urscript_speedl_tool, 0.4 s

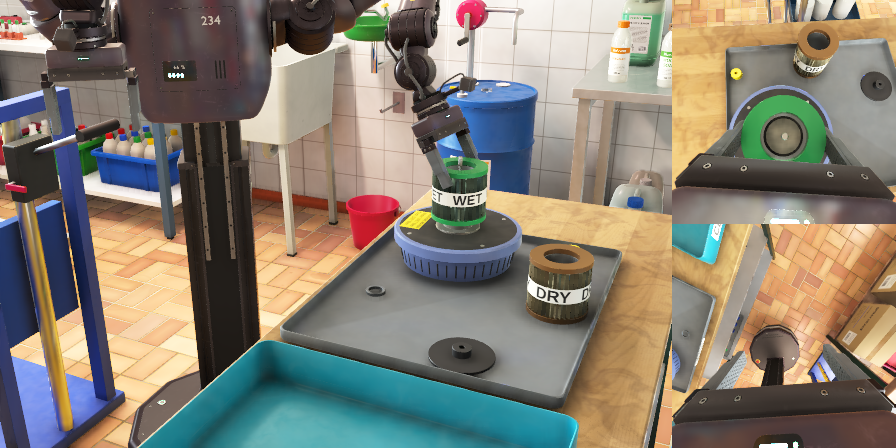R -381 309 1184, 0 100 0, -100 0 -9, 110. L 224 471 1388, 40 87 -31, -61 0 -79, 102. Base. Camera 660, -1 38 93, 100 2 0

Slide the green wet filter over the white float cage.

speedl(in_tool([0.000, 0.000, 0.000, 0.00, 0.00, 0.00]), a=5) # right
rq_move(0) # right
speedl(in_tool([-0.023, 0.000, 0.034, 0.00, 0.00, 0.00]), a=5) # left
rq_move(28) # left
set_base([0.000, 0.000, 0.000])
